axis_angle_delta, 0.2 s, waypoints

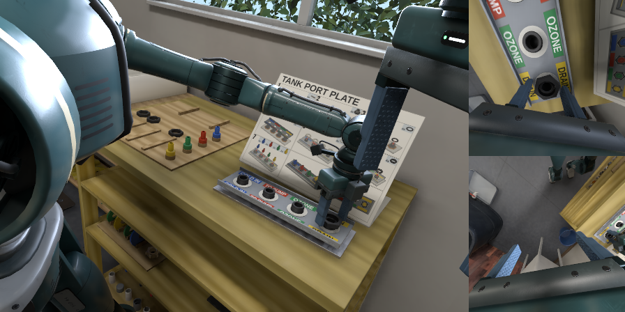R 383 -291 1226, 0 0 -100, 0 100 0, 110. L 592 61 913, 0 0 -100, 98 22 0, 55. Base. Camera 198 -449 1341, 24 85 -46, 97 -20 13

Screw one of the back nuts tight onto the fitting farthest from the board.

right position: 0.0 0.0 0.0
left rotation: 0.00 0.00 1.00 28.0
base: 0.0 0.0 0.0
